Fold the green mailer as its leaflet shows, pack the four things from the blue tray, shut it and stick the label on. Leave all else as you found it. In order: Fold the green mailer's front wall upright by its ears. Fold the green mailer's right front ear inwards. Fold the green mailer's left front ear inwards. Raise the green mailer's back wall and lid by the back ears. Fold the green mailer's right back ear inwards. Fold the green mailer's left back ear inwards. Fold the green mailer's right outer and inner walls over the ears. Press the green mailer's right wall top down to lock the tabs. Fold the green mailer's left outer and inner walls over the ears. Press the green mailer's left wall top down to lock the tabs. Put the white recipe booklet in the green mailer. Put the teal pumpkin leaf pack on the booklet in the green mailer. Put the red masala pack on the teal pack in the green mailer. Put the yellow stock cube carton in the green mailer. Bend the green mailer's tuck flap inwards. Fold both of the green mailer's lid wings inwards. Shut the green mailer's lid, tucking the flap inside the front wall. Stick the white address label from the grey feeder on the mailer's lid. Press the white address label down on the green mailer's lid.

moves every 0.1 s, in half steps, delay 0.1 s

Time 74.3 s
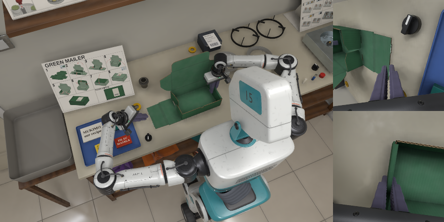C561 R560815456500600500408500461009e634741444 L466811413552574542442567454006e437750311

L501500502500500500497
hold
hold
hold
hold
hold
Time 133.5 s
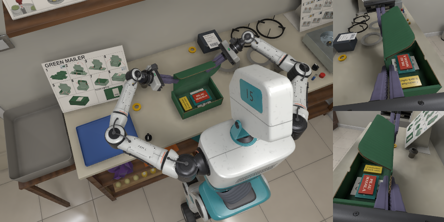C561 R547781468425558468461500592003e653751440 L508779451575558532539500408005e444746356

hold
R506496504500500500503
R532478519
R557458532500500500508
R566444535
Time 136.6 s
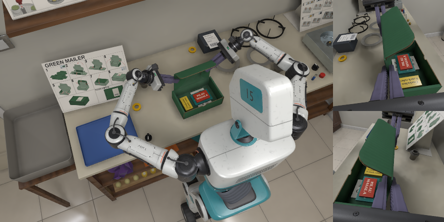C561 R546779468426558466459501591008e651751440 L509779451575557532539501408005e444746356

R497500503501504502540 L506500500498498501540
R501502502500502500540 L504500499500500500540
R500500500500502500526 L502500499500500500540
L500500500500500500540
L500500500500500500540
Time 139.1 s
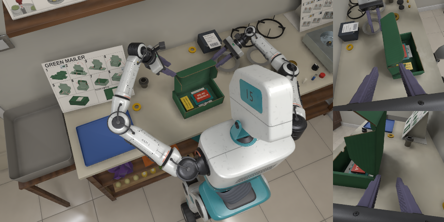C561 R556794487426557464457500590040e641755443 L504751448549583526540505408053e450723360

R434552472501490497500 L599494556496498527496e597446575
R435546463502492499500 L601496555496498525500e609456573
R439546455500494500500 L596514542497498522500
R443544449 L582542519497498518500
R456532458 L556546502499498511500
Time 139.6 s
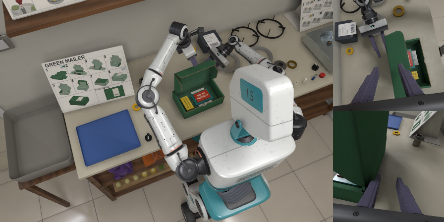C561 R539808477430557458449501586040e627761443 L530752461528594521540509409049e477710381

R480512479 L525524498501500504500
hold
hold
R506500504501496502500e492506503 L506500504500496500500e509508501
R509500508501494502500e486506503 L514502504500494500500e513508502
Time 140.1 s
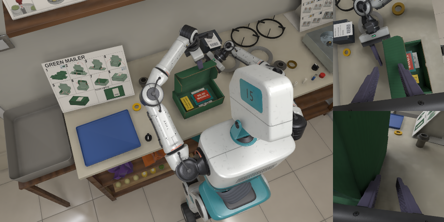C561 R535811473430557458449501586039e628764442 L535757461524595522540511409049e481710384

R506500506 L518512490e497504497
R503498501500498500500 L516522473e477502489
L516530465e472502486
L515532463e476500485
L516532465
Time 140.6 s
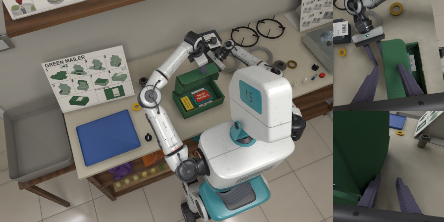C561 R536811474431557456447500585040e626764443 L539762456524594523542511410049e479712382

R502500499 L516534465
L515536468
L515538470
L514540472
L511544475
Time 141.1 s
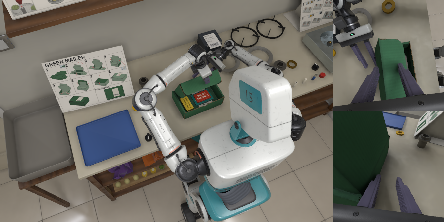C561 R536811474431557456447500585040e626764443 L544771447524594523542511410049e474712379

L509546478
R499500498 L508548480499500498503
L506552485
R502502499 L504552492498500501506
L499542498
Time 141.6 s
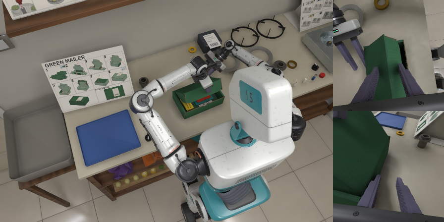C561 R536811473430557456447500585040e627764443 L546783441525594522542510410050e471716379

L499532503501500502511
L497526505
L497526505500500500506
L497528505
L499526503500500500507
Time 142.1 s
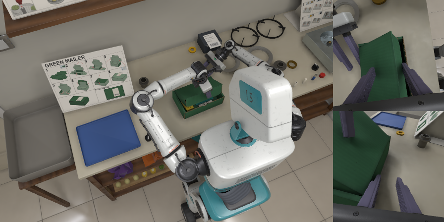C561 R536811473431557456447500585039e627764443 L546790441524594522542510410068e471719381

R498500501 L499528503e501504504
L500526500
hold
L499510503
hold
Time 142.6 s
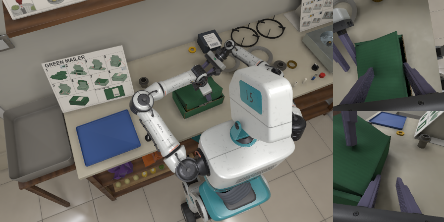C561 R536811473431557456447500585039e627764443 L547795441524594523542511410076e471720381

hold
L500512500492500496509
L503518495485500494517
L504522492483500493500
L506520492485500492507
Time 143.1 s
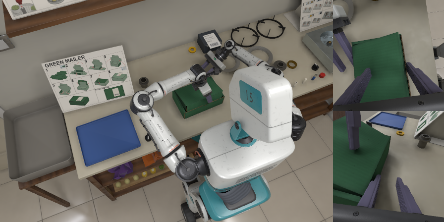C561 R536811473431557456447500585040e627764443 L547797440526595517542505409093e471721382

L506518492485500492500
L504516492485500492500
L504512494490500495500
L501504497
L501502497
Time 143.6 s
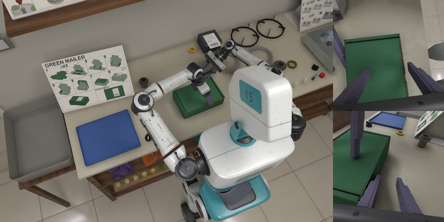C561 R536811474431557456447500585040e627764443 L548800439531595508542494410098e471727384

hold
R506496504 L501498497
R533470529500502500500 L501478497
R563440555502504499500 L497456499497500499492
R578422558502510499500 L489448504501500497500
R578422552506516498500 L474456504504500494479
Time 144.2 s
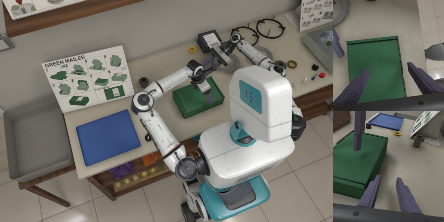C561 R543804480430557458448500586040e628760443 L548795438531595507542493410098e471725383

R572432563527524491500 L462470506508500491500
R561444576547530482503 L452482508509500491468
R548462581558532477500 L448494507511500488500
R535478581563532473504 L448498509511500488486
R529484579566532471500 L448502509509500489500
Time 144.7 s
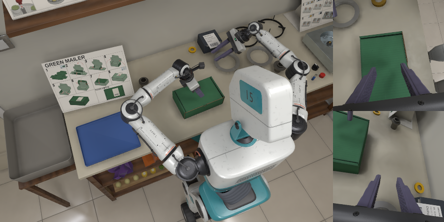C561 R562787501433575501470472591044e650748441 L535788440540590515542497409053e460726375

R526484578567532473500 L448502509509500489486
R523486577567530473500 L448502507511500488500e462522456
R522490573564528472500 L448502507511498490486
R516512568556526477500 L448502509509498491500
R511536564545520483503 L452502508509500489500
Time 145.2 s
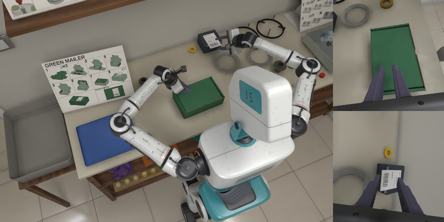C561 R569784521462568562480428566044e658740437 L521789442549584524542501409020e449733363

R505534540528512489500 L468502506
R503514514
L500500500500500500500
hold
hold
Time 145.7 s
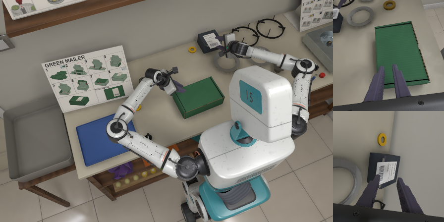C561 R570789528471559576479419555044e654743439 L516789443553581527542502409020e446737358

hold
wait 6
L502500499
hold
L502500499
hold
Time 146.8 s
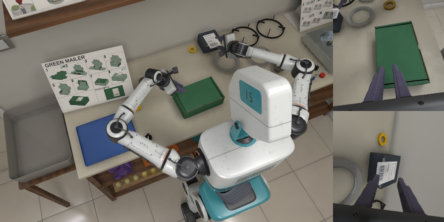C561 R570789528471559575479419555047e654743439 L516789443553581527542502409020e446737358

hold
R499516503
R497530505
R497536509
R494534513502502499500
R491528518 L497500499
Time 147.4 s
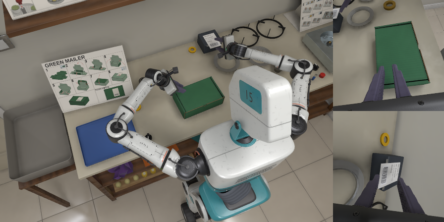C561 R569794529471559575479419555047e653746440 L516789443553581527542502409020e446737358

R491522522
R495512516
hold
hold
R499500498500500500460
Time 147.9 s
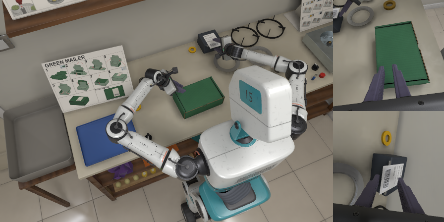C561 R568799533472558576480419555047e649748441 L516789443553581527542502409020e446737358

R500500500500500500460
R500500500500500500460
R500498500500500500467
hold
R499502503
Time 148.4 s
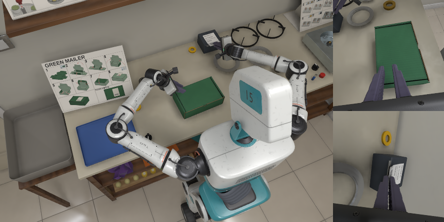C561 R568799533472558576480419555003e649748441 L516789443553581527542502409020e446737358

hold
hold
hold
hold
R503470491486500496500
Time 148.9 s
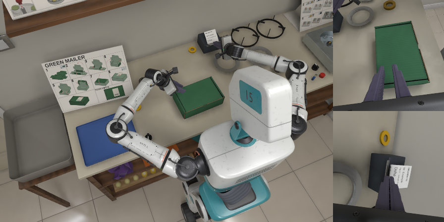C561 R567798533471557577480418554000e649748441 L516789443553581527542502409020e446737358

R505432484476500491500
R499408477478498491500e485432499
R490418465478498492500
R482436447483498493500
R475456424487498494500
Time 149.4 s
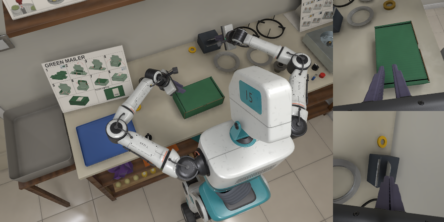C561 R567780527475572565475430567000e646736441 L516789443553581527542502409020e446737358

R471472413490498495500
R470480409491498499500
R468484410493498498500
R470486409493498498500
R467488408495498497500
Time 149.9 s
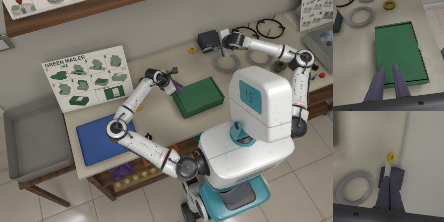C561 R559773503476577559470437571000e646729440 L516789443553581527542502409020e446737358

R467492408495498497500
R465492408
R466496410497498499500e478478499
R468498410e474474498
R467500408498498501500e470476497
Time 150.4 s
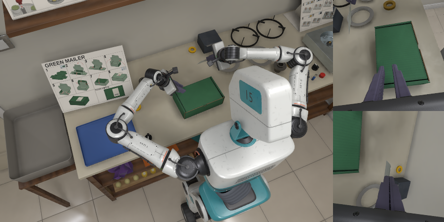C561 R550771480476579556468439572000e642724439 L516789443553581527542502409020e446737358

R465502408498496501500
R466504410
R471518419
R475528432500498500500
R485522461
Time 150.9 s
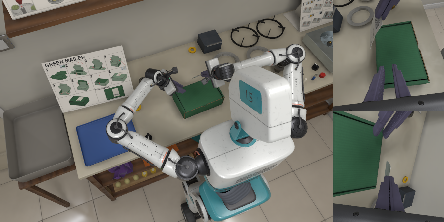C561 R541773454475579556467439572000e631719439 L516789443553581527542502409020e446737358

hold
R500502500
hold
R502502499 L504500501
R507512489 L519500506
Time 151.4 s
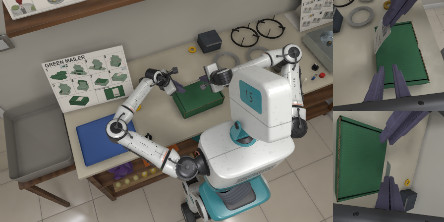C561 R540775450474579555467439572000e628719439 L516789443553581527542502409020e446737358

R511522477498502501500 L536500513501502502500
R514526472 L542500518
R513526470 L542502520
R513528470 L544504519
R512530473499500498500 L544506517500502500500
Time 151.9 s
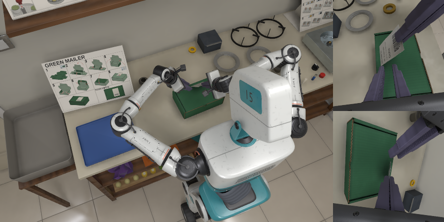C561 R543781444474579555467439572000e628720439 L526789447552581526542503409020e450736365

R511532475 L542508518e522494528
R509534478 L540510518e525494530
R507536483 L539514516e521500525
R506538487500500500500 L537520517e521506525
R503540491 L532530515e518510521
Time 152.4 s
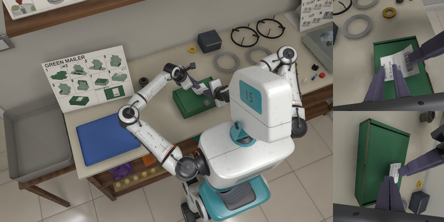C561 R546789438475580555467440573000e625723440 L536792451552581526541503409020e456735373

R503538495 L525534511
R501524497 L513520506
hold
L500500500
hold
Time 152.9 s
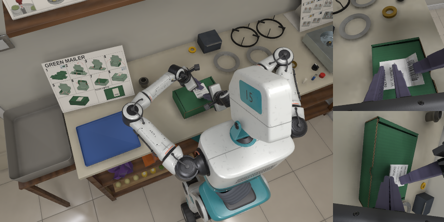C561 R546797437475579555467439572000e623727442 L541797454552581526541503409020e460737377

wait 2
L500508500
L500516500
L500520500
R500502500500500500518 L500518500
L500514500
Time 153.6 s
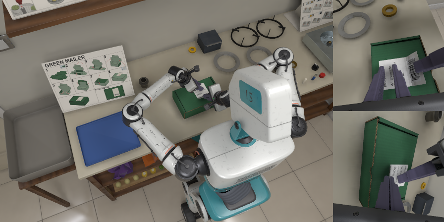C561 R546797437475579555467439572000e623727442 L541800454552581526541503409020e460739377

hold
hold
R499496498
R504484492497500499500
R508474485495500497500e506476494
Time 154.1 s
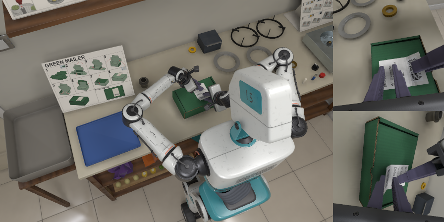C561 R546797437475579556467439572018e623727442 L541800454553581526541503409020e459739377

R509468482490500495500
R509466482483502493500
R508466485478502491500
R506470487475500489500
R504482492483500493500
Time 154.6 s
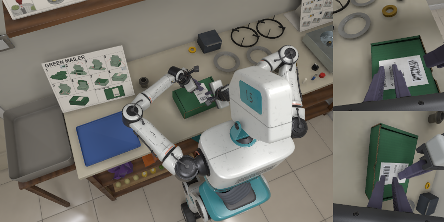C561 R549788432480587546465450579018e626722440 L541800454553581526541503409020e459739377

R501494497
hold
hold
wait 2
R501502504
hold
